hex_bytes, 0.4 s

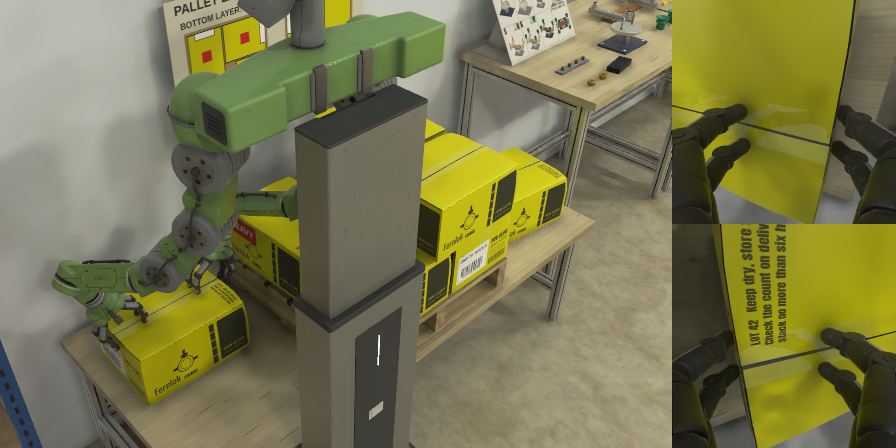R -367 1362 1545, -29 92 -27, -66 -40 -63, 76, tips 18 -51 147, 18 41 146, -18 41 146, -18 -52 146. L -549 1360 1377, 30 91 28, -67 41 -62, 79, tips 20 54 146, 18 -41 146, -18 -41 146, -18 55 145. Base. Camera 1529, 0 60 80, 100 0 0

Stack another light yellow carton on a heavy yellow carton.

80186180E8008008007488008008008008008008008008008008008007F47A28168008008006DC800800800800800800800800800800800800800800800
